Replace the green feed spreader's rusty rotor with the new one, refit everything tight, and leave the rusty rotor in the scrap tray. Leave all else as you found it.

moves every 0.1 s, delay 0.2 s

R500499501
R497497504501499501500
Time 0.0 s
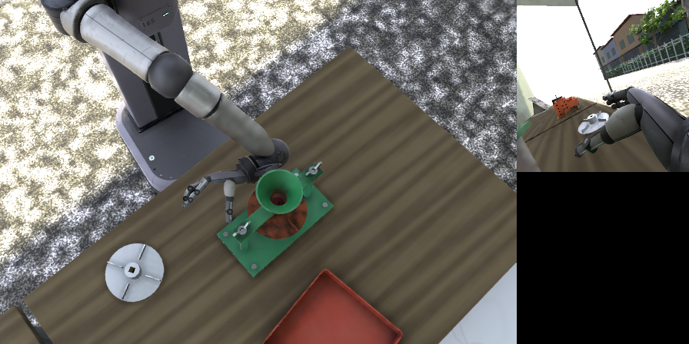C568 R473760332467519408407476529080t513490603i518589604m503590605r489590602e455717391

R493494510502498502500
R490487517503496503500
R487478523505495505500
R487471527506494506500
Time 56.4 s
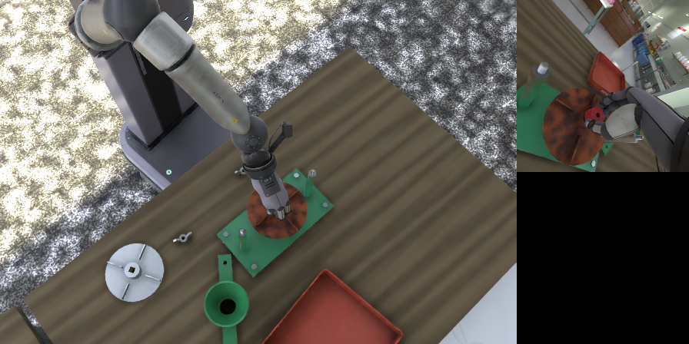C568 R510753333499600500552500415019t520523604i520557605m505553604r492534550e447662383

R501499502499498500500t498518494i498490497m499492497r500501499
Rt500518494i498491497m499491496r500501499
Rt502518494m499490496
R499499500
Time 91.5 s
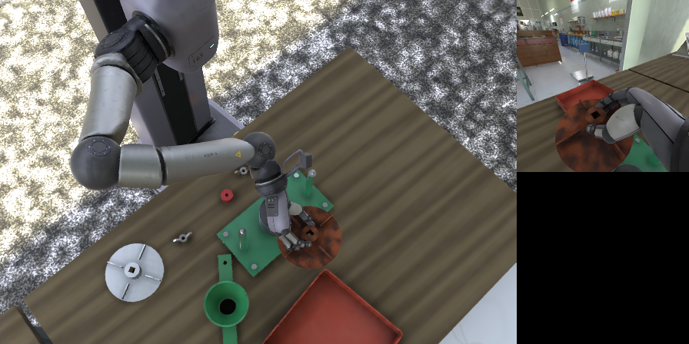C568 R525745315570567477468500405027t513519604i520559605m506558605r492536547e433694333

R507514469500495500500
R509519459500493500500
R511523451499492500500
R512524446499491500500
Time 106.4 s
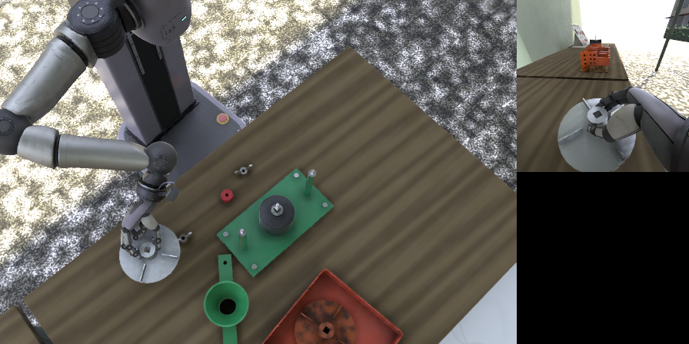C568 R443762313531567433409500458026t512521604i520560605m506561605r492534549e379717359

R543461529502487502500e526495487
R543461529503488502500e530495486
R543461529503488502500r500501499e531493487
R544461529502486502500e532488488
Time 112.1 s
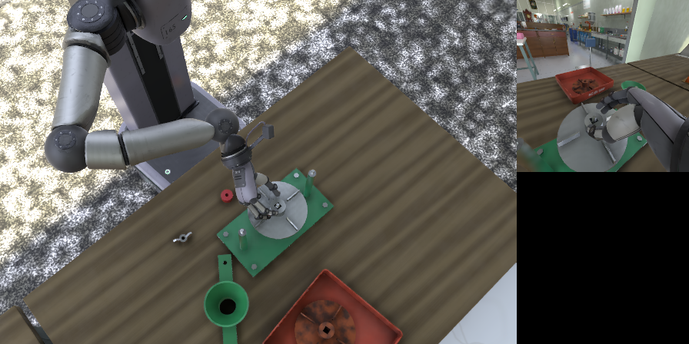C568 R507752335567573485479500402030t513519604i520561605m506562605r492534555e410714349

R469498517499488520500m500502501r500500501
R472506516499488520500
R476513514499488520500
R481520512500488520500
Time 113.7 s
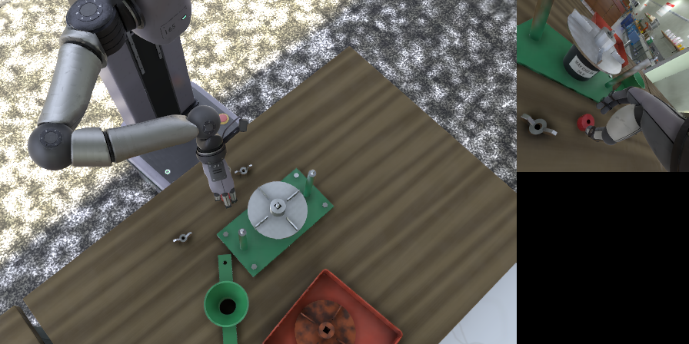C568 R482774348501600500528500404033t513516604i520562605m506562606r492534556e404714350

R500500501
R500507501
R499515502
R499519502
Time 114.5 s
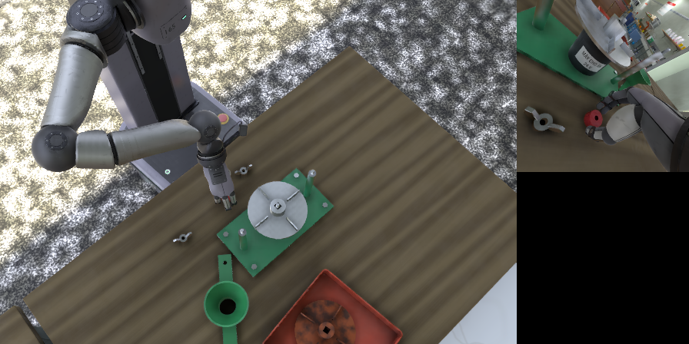C568 R481780349500600500528500404033t513516604i520562605m506562606r492534556e405715349

R500500501
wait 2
Rt500508501i500492500m500494500
Rt500510501i500490500
Rt500505500i500495500m500494500
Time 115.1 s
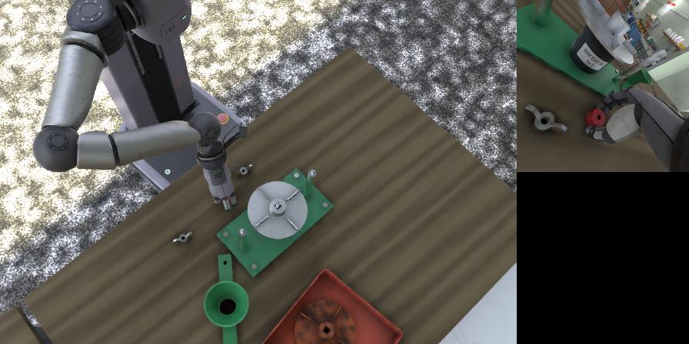C568 R481782349500600500528500404033t513517604i520562605m506562606r492534556e405716349

Rm500499499
Rt501509497i499496498m500496498r500500499
Rt502517495i499492498m499493497r500500497
Rt502521493i499490497m499491497
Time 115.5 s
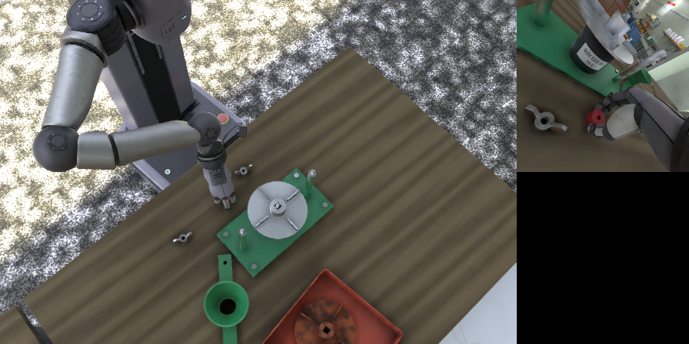C568 R481782349500600500528500404023t512521605i520556606m506557605r492534556e405716349

hold
R500494501i498490497m500490497r500500498
R501486501m500490496r500500498
R503473500500497500500r500500498
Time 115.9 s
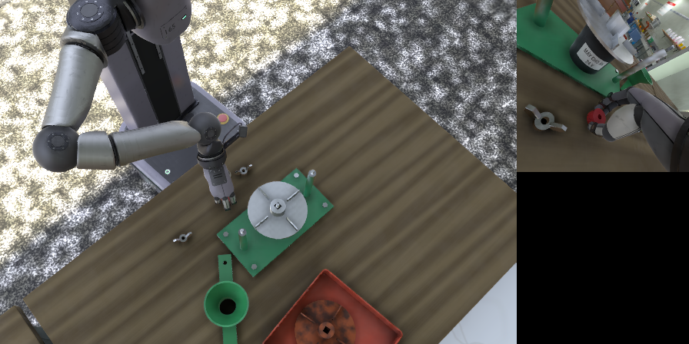C568 R481782349500600500528500404020t513524604i520556605m505557605r492534553e405716349

R506460498500492500500
R509449496500487500500r500500498e488486503
R512442495500483500500e486486503
R516441493500480500500
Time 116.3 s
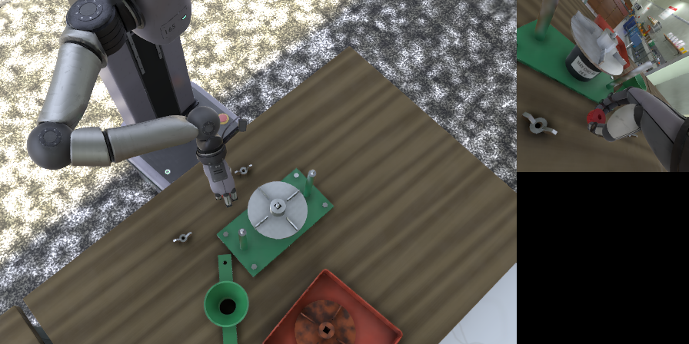C568 R483772348500600500533500406020t513523604i519556605m505556605r492534551e404713350

R521443491500478500500t501519494r500501498
R528453487499477500500
R537466483499477500500
R543481479500478500500
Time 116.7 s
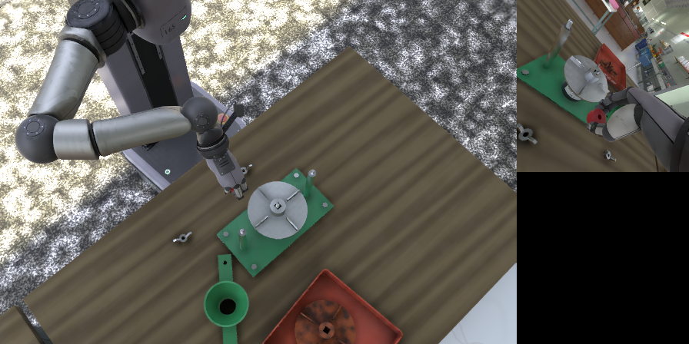C568 R488753345500600500554500416020t513523604i519556605m505556605r492534548e400708350

R547496477500480500500m500491497r500501499
R544504478500483499500
R536507483499487499500
R524505489499491499500
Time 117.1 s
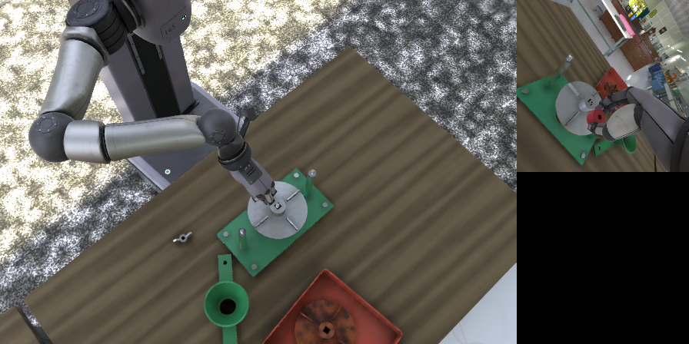C568 R503747338499600500573501432020t513523604i519556605m505556605r492535547e408704350

R512502495
hold
R501500501
hold
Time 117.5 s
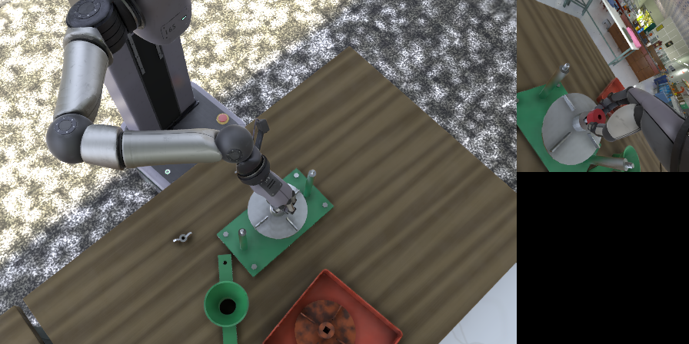C568 R511748334500600500580500440020t513523604i519556605m505556605r492536547e416704349

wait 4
Rt500518494i499490497
hold
hold
R500502502
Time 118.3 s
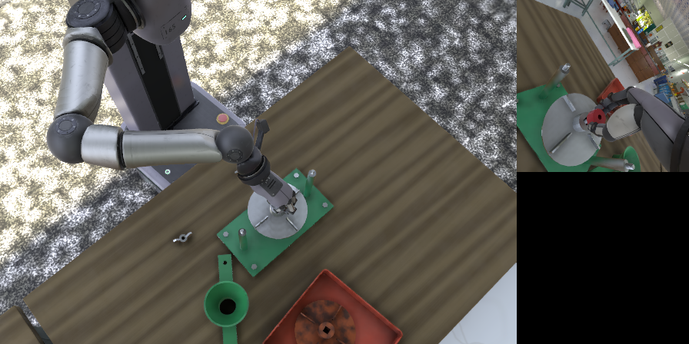C568 R511749334500600500580500440020t513523604i519556605m505557605r492536547e416705349

R500506502
R500507502
R500507501
R500505501
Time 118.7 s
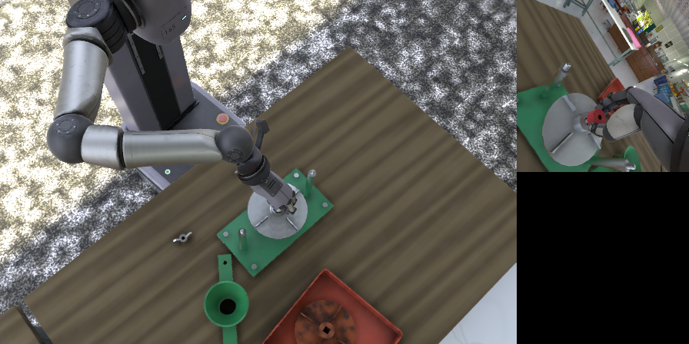C568 R511750334500600500580499440020t512523604i520555605m505557605r492536547e416705349

R500504501500503500500e502506499
R500503501500521501500
R500501501500541501500
R500500501500556500500
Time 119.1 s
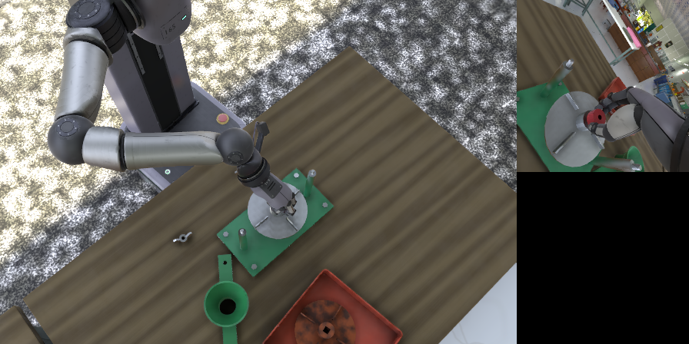C568 R511752334500600500580500439020t512523604i520555605m505557605r492536547e416706349

R500500501500562500500
R500500501499564500500
R499500501499561500500e549501512
R499498501499543500500
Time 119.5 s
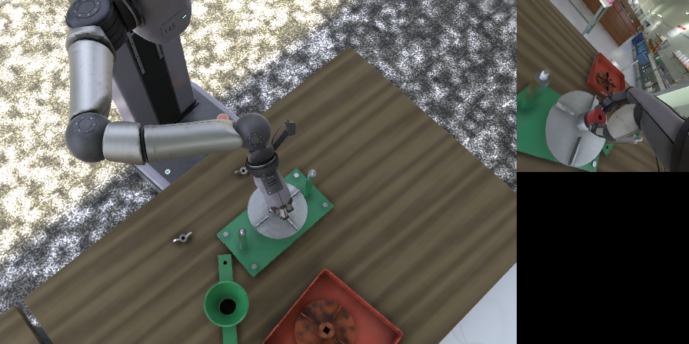C568 R511752334500600501536501407020t511523604i520555605m506557605r492536547e426704350

Rt503518494m499490496
R499497501500508500500
hold
hold
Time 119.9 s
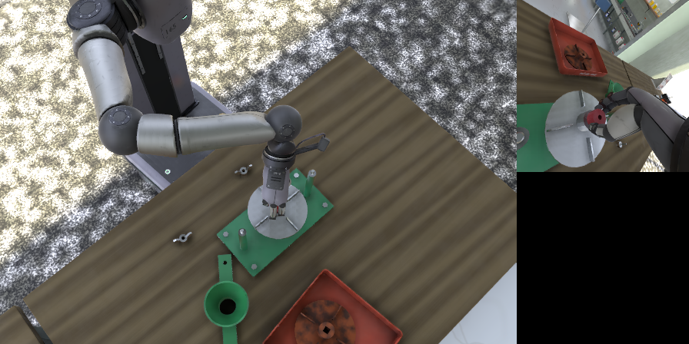C568 R511752334500600500481500402020t511523604i520555605m505557605r492536547e439704353

hold
Rt501510498i499495499m500495499
Rt501500500i500499500m500499500
Rt500499500i500501500m500501500
Rt500498500i500503500m500503500
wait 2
Rm500500499
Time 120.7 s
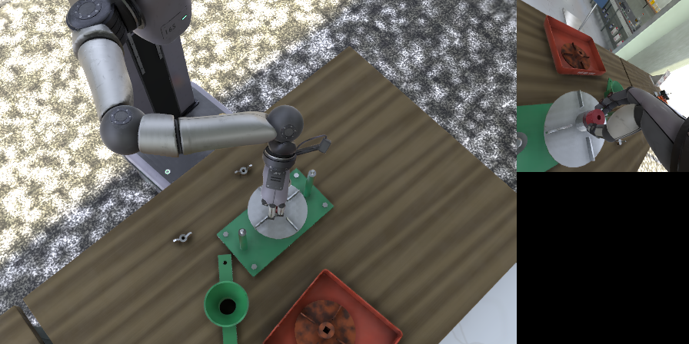C568 R511752334500600500480500402025t513520605i520558605m505559606r492536547e439704353

hold
R501499501500495500500t500492500i500507500m500507500r500499502
R502500499500488500500t500487500i500512500m500512501r500499504
R502500497500481500500i500511500r500499504
R502500496500478500500m500506500r500499505
R503500495500476500500r500499505
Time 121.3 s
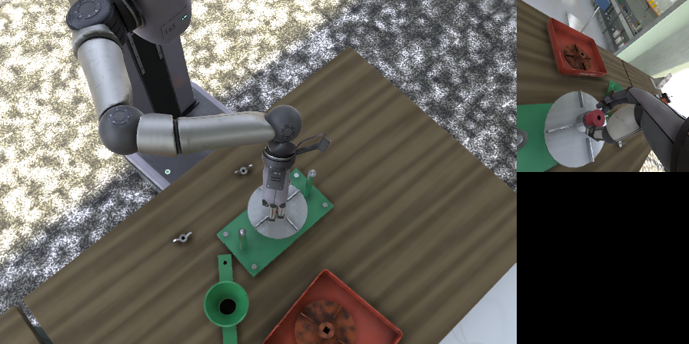C568 R511752334500600500485500401039t513514605i520565606m505566605r492535549e438704353

R503500495500476500500
R503500495500476500500
R503500495500476500500
R503500495499476500500
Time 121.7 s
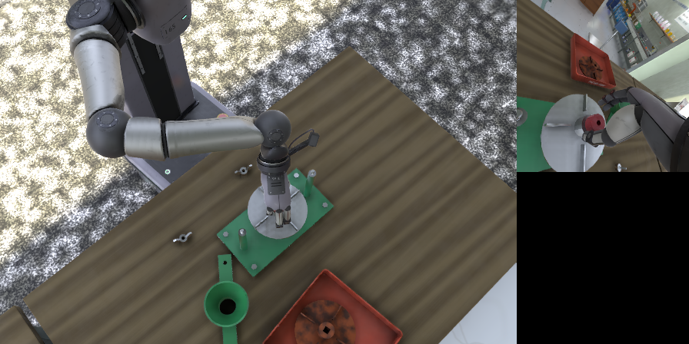C568 R512752332500600500512500401051t513507605i520571605m505571605r492534555e433704351

R503500495499476500500
R505500496500481500500
R510500498500488500500t498504500
R513500496t497506500
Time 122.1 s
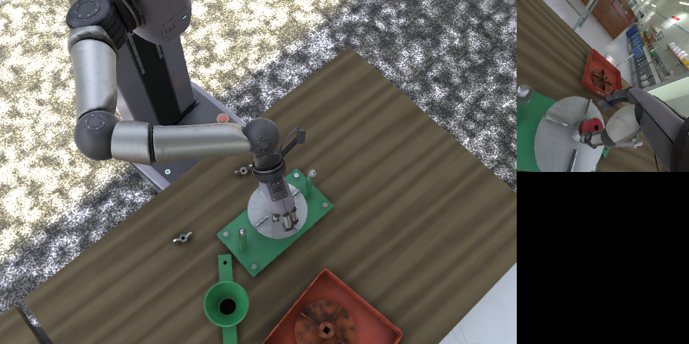C568 R513752330500600500540500408055t515504604i520571605m505572605r492534555e428704350

R514500492t496509500
R511500487t497511500
R504500483t496513500
R495500483t495513500e495504499
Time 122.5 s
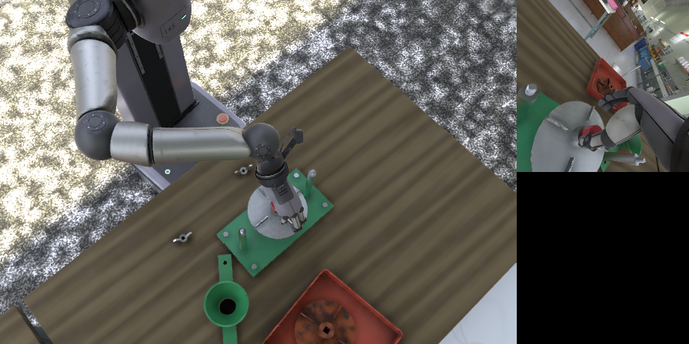C568 R517752329500600500550500413059t514500604i520571605m505572605r492534555e429704350

R486500486t493510500e489506497
R482500493t492505500e483503497
R481500502t492499500e482502497
R486500510t496495500
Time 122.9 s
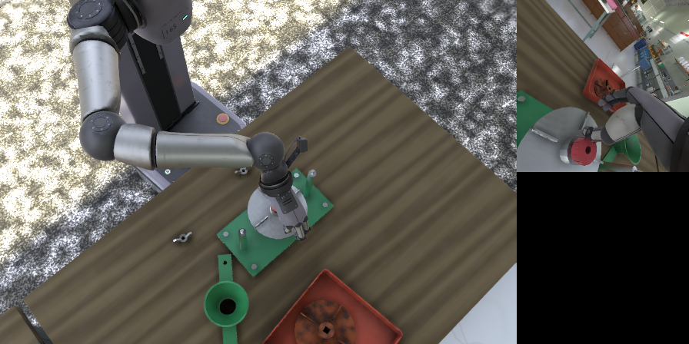C568 R517752324500600500549500413044t516515604i520571605m505572605r492534555e429705350

R492499515t501493500
R499499517t503492500
R505499518t504491500
R512499515t506491500
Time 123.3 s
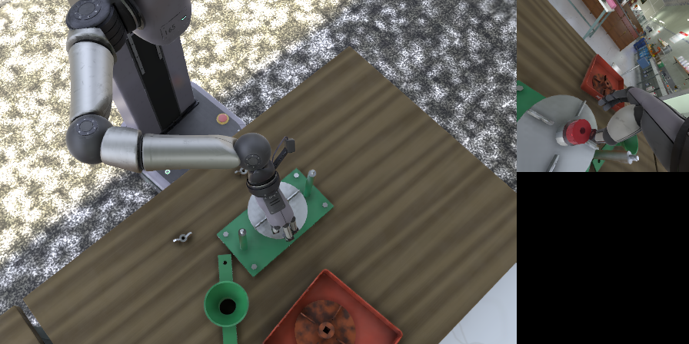C568 R512753325500600500549500413044t508514604i520571605m505572605r492534555e424706350

R518499510t509493500
R520499502t512497501
R517499493t511502501
R511500486t508505501
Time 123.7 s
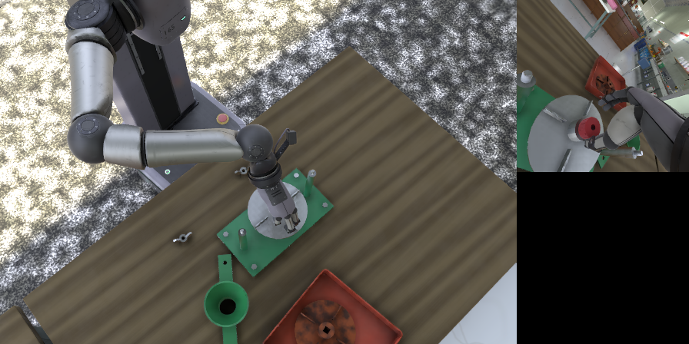C568 R514753329500600500550500413057t506502604i520571605m505572605r492534555e426705350

R503500484t504507500
R495500485t501509500
R489500488t498509500
R484500493t496508501
